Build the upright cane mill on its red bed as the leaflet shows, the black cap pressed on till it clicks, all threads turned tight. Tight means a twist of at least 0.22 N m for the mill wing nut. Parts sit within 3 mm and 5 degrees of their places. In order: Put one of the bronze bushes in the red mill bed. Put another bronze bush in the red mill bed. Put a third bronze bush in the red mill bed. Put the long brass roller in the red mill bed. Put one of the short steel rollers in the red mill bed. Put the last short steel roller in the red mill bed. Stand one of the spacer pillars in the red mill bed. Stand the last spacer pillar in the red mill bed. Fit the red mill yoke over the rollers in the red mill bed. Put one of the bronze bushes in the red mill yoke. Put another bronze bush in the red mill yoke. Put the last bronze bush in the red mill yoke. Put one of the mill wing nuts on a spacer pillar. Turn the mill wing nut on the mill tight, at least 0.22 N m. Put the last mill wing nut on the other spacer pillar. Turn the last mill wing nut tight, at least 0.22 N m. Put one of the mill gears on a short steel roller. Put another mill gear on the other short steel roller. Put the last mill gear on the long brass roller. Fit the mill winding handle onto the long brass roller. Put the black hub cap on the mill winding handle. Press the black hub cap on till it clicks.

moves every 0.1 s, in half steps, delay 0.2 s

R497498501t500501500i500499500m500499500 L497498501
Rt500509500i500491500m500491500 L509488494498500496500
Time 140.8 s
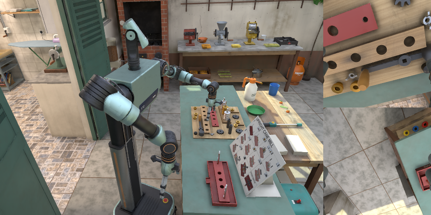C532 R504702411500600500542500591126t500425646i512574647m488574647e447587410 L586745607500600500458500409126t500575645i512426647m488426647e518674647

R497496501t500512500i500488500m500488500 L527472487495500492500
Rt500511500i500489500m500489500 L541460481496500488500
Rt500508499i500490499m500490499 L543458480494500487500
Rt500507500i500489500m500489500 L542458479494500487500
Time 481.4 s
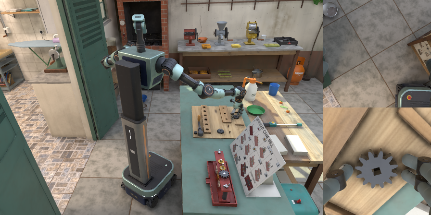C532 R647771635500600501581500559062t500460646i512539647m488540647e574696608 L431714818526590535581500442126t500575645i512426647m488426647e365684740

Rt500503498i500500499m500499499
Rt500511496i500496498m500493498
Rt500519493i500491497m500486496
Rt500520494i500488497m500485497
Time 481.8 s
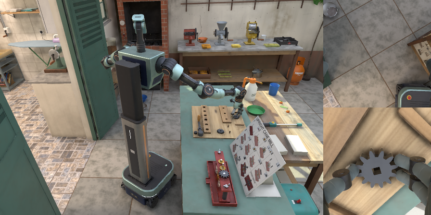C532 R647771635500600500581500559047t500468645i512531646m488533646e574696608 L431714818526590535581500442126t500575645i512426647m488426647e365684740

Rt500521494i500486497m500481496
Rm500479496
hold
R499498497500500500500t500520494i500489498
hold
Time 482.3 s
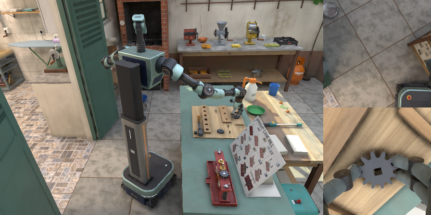C532 R647771635500600500581500559042t500471644i512527645m488533646e574696608 L431714818526590535581500442126t500575645i512426647m488426647e365684740

R497494498
R497470498
R498438499500502500500
R497408501501504498500
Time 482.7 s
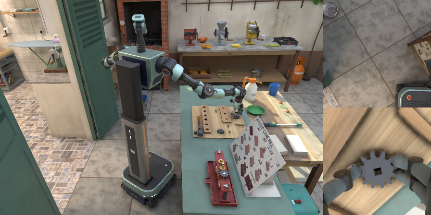C532 R647771635500600500581500559042t500470644i512527646m488532647e574696608 L431714818526590535581500442126t500575645i512426647m488426647e365684740

R492390502501506498500
R485384502500506500500
R480386506500506500500
R465392514500504500500
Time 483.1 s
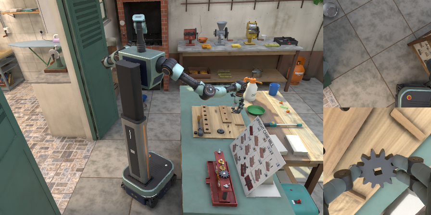C532 R646754636501600501582499557042t500471644i512527646m488533647e575692599 L431714818526590535581500442126t500575645i512426647m488426647e364684740

R452404520501504498500
R447430521501504498500
R449462520500504500500
R466484512
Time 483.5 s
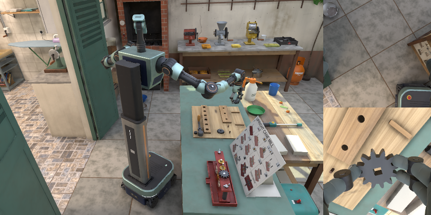C532 R639731639503600500584498554042t500471644i512527646m488533647e577681587 L431714818526590535581500442126t500575645i512426647m488426647e365684740

hold
hold
hold
B500500499
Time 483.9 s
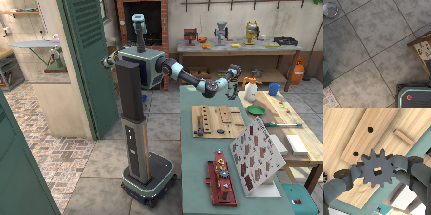C532 R633728641502600500585498553042t500471644i512527646m488533647e576680585 L431714818526590535581500442126t500575645i512426647m488426647e365684740

B495497493
Rm500479494 B487492481
B476485466
B467480453
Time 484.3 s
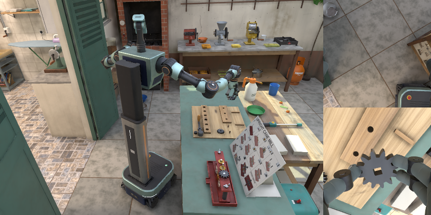C532 R633728638502600500586498552042t500471644i512527646m488533647e575680580 L433715818526590535580499440126t500575645i512426647m488426647e367684740

B458476443
B451473433
B447471426
B445470422
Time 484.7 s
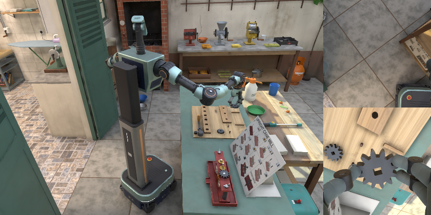C532 R630728595502600500592498539042t500470644i512527646m488532647e562679542 L457714801531590531571500430126t500575645i512426647m488426647e381683733

B444470422
B446471425
B450473430
B456475437
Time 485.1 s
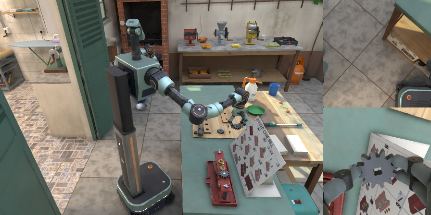C532 R615728538502600500598498520042t500470644i512527646m488532647e542680505 L485714774536590524556500417126t500575645i512426647m488426647e396684724

B464480449
B473484461
B482490474
B492495487
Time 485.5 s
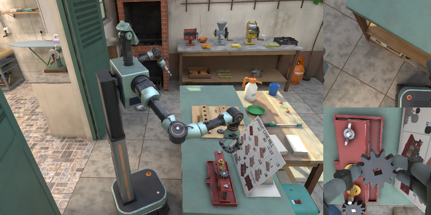C532 R588728484502600500600498501042t500470644i512527646m488532647e508680465 L507713741540590517539500408126t500575645i512426647m488426647e412685709

hold
hold
hold
hold
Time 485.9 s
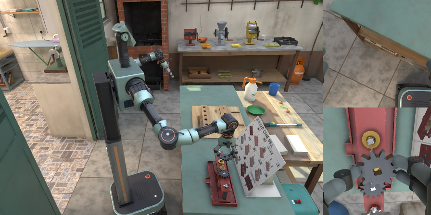C532 R583728477502600499600498497042t500470644i512527646m488532647e504680462 L511714736541590515536500407126t500575645i512426647m488426647e413684707

hold
hold
hold
R499498502
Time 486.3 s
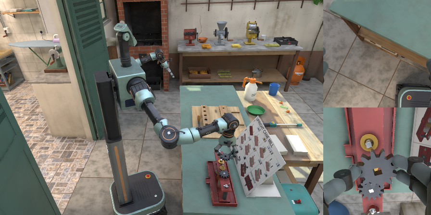C532 R583728477502600499600498497042t500470644i512527646m488532647e504680461 L511714736541590515536500407126t500575645i512426647m488426647e413684708

hold
hold
R489500514
R483506527
